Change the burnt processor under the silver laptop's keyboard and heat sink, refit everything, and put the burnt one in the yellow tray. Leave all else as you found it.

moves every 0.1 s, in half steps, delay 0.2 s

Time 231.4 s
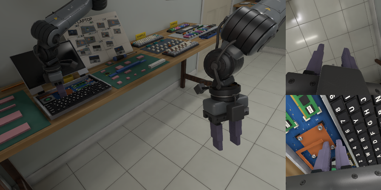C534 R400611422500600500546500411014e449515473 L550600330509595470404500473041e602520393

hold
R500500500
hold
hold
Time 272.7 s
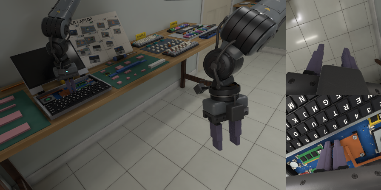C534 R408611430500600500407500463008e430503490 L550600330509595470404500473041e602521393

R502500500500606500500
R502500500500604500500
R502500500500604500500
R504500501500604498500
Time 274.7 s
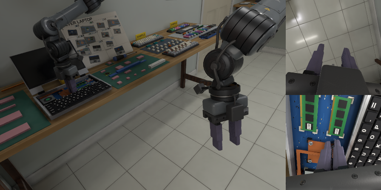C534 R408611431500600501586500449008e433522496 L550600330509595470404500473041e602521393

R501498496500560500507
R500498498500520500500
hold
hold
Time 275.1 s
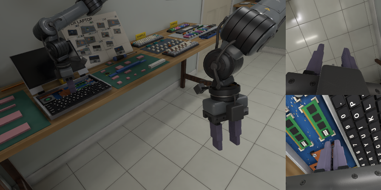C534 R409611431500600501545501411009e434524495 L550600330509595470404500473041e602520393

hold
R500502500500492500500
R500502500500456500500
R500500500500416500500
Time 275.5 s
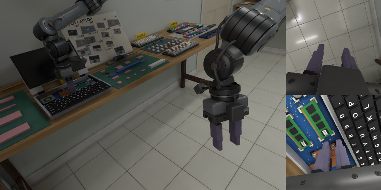C534 R409611431500600500546500411015e434524496 L550600330509595470404500473041e602520393

R500498500500398500500
R498500500500394500500
R498500500498396500500
R500500500500396500500e492482499
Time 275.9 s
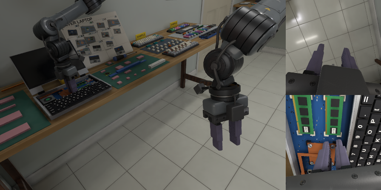C534 R409611431500600500590500456015e433523496 L550600330509595470404500473041e602520393

R502500500500394500500
R500498498500394500500
R500500500500396500500
R500500500500396500500
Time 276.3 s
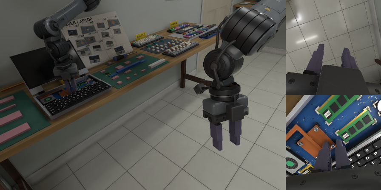C534 R409611430500600500594500535015e432519495 L550600330509595470404500473041e602521393

R500500500500396500500
R500500500500396500500
R500500500500394500500
R500498500500394500500
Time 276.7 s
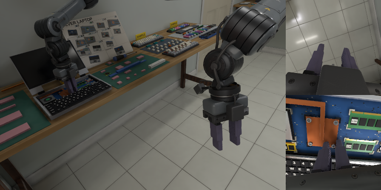C534 R409611430500600500540500592015e431516495 L550600330509595470404500473041e602521393

R500500500500396500500
R498500500500396500500e498478498
R500500500500394500500
R500500498500394500500
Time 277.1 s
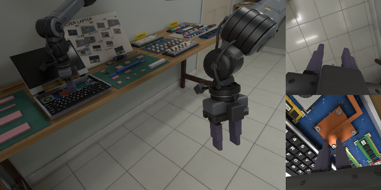C534 R408611431500600500461500592015e430513494 L550600330509595470404500473041e602521393

R500500500500396500500
R500500502500396500500
R500500500500396500500
R500500500500396500500
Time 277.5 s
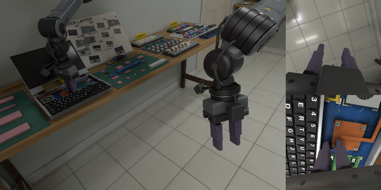C534 R408611430500600500406500535015e430509492 L550600330509595470404500473041e602520393

R500500500500396500500
R500498500500394498500
R500500500500394498500
R500500498500402500500e504474486
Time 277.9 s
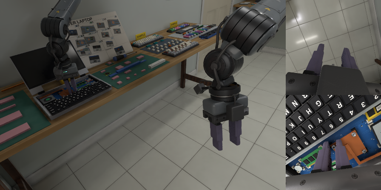C534 R408611431500600500410500457015e430505491 L550600330509595470404500473041e602520393

R500500500500440500500
hold
hold
R502500500500500500485
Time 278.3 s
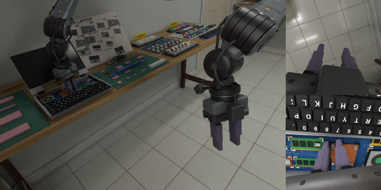C534 R408611430500600500448500415015e431500489 L550600330509595470404500473041e602521393

hold
hold
hold
hold
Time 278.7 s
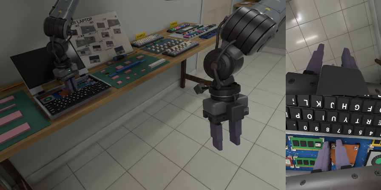C534 R409611431500600500448500414015e430500489 L550600330509595470404500473041e602521393

hold
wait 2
R500500500500546500500
R500500500500590500500
R500500500500604500500
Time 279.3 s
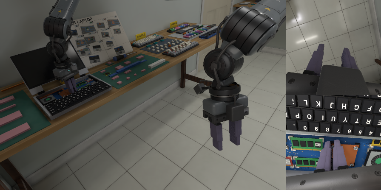C534 R409611430500600500448500415008e430500489 L550600330509595470404500473041e602521393

R500500500500604500500
R500500500500604500500
R502500500500604500500
R502500500500604500500
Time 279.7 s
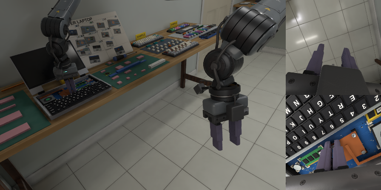C534 R408611430500600500404500473007e430504491 L550600330509595470404500473041e602521393

R502500500500604500500
R502500500500606500500
R504500501500606500500
R504500501500604498500
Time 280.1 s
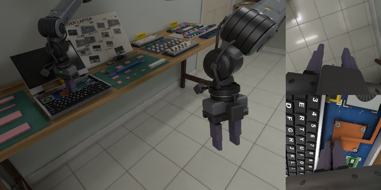C534 R408611430500600500414500551007e430509493 L550600330509595470404500473041e602521393

R504500501498604498500
R504500499500604500500
R504500499500604500500
R504500499500604498500
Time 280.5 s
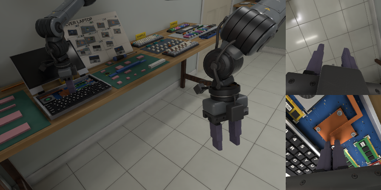C534 R408611431500600500477500597007e430513494 L550600330509595470404500473041e602521393

R504500499498604498500
R504500497498606500500
R504500497500604500500
R504500497500604500500e504508499
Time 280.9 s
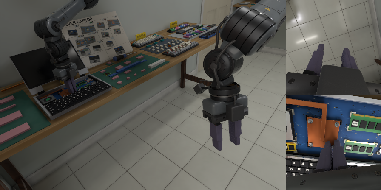C534 R408611431500600500555500584007e431517495 L550600330509595470404500473041e602521393

R502500496498606500500
R502500496498604500500
R502500496498604500500
R502500496498606500500
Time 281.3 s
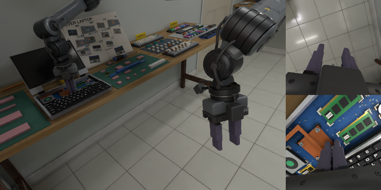C534 R408611431500600501599500517007e432520495 L550600330509595470404500473041e602521393

R501500496498604500500
R501500496498604500500
R501500496500598500510
R501500496500560500508
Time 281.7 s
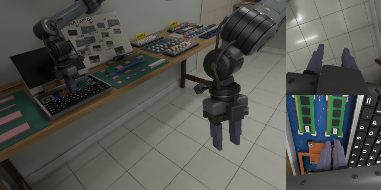C534 R408611431500600500581500441007e433523496 L550600330509595470404500473041e602521393

R501500496498520500500
hold
hold
hold
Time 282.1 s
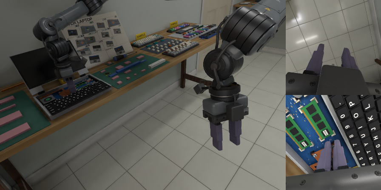C534 R409611431500600501545501410007e434525496 L550600330509595470404500473041e602521393

R500500502500492500500
R498500502500454500500
R498500500500414500500
R500500500500398500500
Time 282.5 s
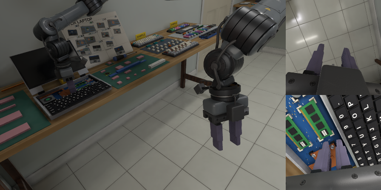C534 R409611430500600500547500412015e434525496 L550600330509595470404500473041e602521393

R500500502500396500500
R500500500500396500500e492480497
R500498498500394500500
R500498500500394500500
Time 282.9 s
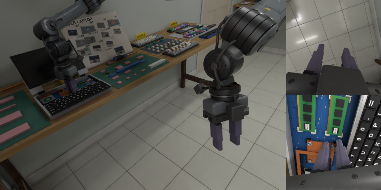C534 R408611431500600500594500465015e433522496 L550600330509595470404500473041e602521393

R500500502500396500500
R500500500500396500500
R500500500500396500500
R500500498500396500500
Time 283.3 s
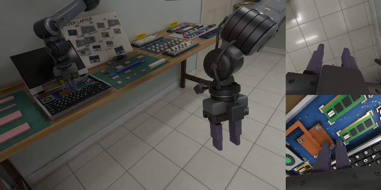C534 R409611431500600500590500544015e432519495 L550600330509595470404500473041e602521393

R500500500500394500500
R500500500500394500500
R500500500500396500500
R500500500500396500500
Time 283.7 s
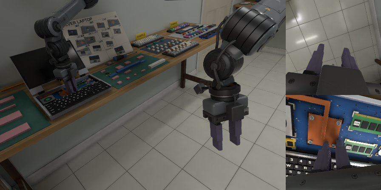C534 R409611430500600500530500595015e431516494 L550600330509595470404500473041e602521393

R500500500500396500500
R500500502500396500500
R500500500498394500500e494476497
R500500500500394500500
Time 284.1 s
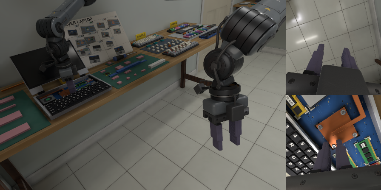C534 R409611431500600500452500588015e430512493 L550600330509595470404500473041e602521393

R500500500500396500500
R500500498500396500500
R498498500500396500500
R500500500500396500500
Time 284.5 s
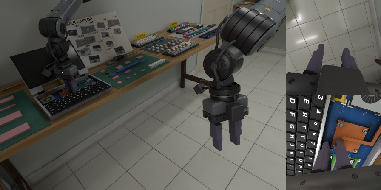C534 R409611430500600500403500525015e430508492 L550600330509595470404500473041e602521393

R500500500500396500500
R500500500500394500500
R500500500500402500500
R500500500500440500500
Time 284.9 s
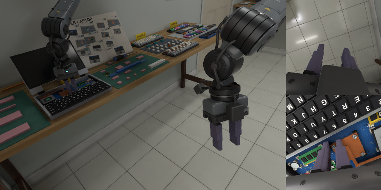C534 R408611431500600500415500448015e430503491 L550600330509595470404500473041e602521393

hold
hold
R500500500500500500485
hold
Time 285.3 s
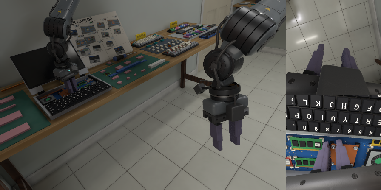C534 R408611430500600500448500414015e430500489 L550600330509595470404500473041e602521393

hold
hold
hold
hold
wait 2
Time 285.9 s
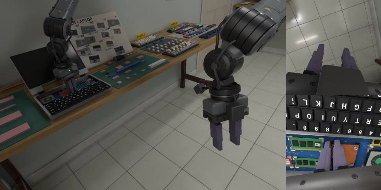C534 R409611431500600500448500414007e430500489 L550600330509595470404500473041e602521393

R500500500500546500500
R500500500500590500500
R500500500500604500500
R500500500500604500500
R500500500500604500500
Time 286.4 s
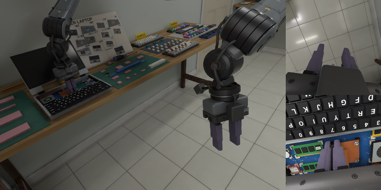C534 R408611430500600500423500437007e430503490 L550600330509595470404500473041e602521393

R502500500500606500500
R502500500498606500500
R502500500498604500500
R502500500500604498500
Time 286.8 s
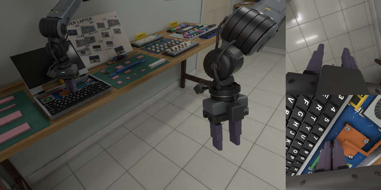C534 R408611430499600500401499513007e430507492 L550600330509595470404500473041e602521393

R502500500500604498500
R504500501500604500500
R504500501500606500500
R504500499500606498500
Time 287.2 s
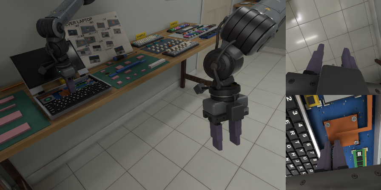C534 R408611431500600500441500580007e430512493 L550600330509595470404500473041e602521393

R504500499500604498500e504508501
R504500499498604500500
R504498499498604500500
R504500499500606498500
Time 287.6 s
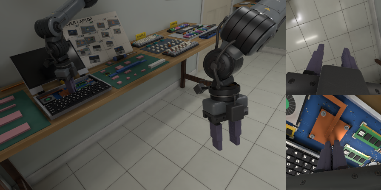C534 R408611431500600500518500598007e431515494 L550600330509595470404500473041e602521393

R504500497500606498500
R502500496500606500500
R502500498498606500500
R502500500498606500500
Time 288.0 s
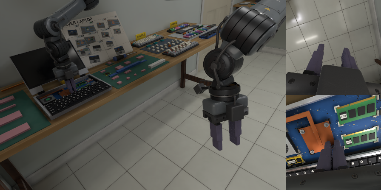C534 R408611431500600501583500555008e432518495 L550600330509595470404500473041e602521393

R502500500500606498500
R502500500500606498500
R502500498500606500500
R502500498500606500500
